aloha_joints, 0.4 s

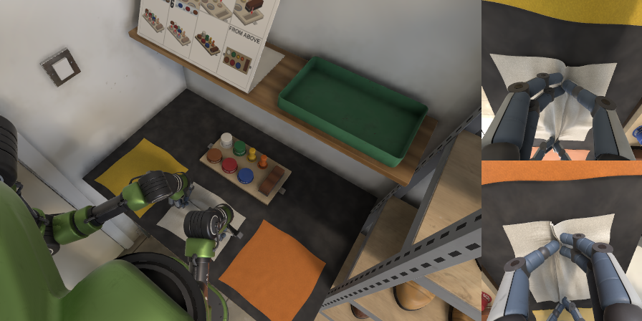R joints -34 -20 127 -22 -73 -146, 351 -83 33, -1 0 -100, -100 -1 1, 0, tips 0 -12 143, 12 5 144, -12 2 145. L joints -32 -21 127 -21 -72 -148, 357 94 32, 0 0 -100, 100 1 0, 0, tips 0 10 143, 12 -7 143, -12 -1 146. Torso joints 599. Base. Camera 131 -308 991, 43 30 -85, 59 -80 1
[-0.552, -0.359, 2.213, -0.366, -1.260, -2.575, 0.00, 0.000, 0.010, 0.143, 0.012, -0.007, 0.143, -0.012, -0.001, 0.146, -0.597, -0.354, 2.212, -0.378, -1.279, -2.553, 0.00, 0.000, -0.012, 0.143, 0.012, 0.005, 0.144, -0.012, 0.002, 0.145, 0.599, 0.000, 0.000, 0.000]

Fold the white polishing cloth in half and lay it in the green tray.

[-0.558, -0.355, 2.265, -0.364, -1.314, -2.591, 0.00, 0.000, -0.002, 0.138, 0.012, -0.007, 0.142, -0.012, 0.012, 0.140, -0.597, -0.343, 2.257, -0.372, -1.332, -2.574, 0.00, 0.000, -0.003, 0.139, 0.012, -0.001, 0.141, -0.012, -0.007, 0.141, 0.599, 0.000, 0.000, 0.000]
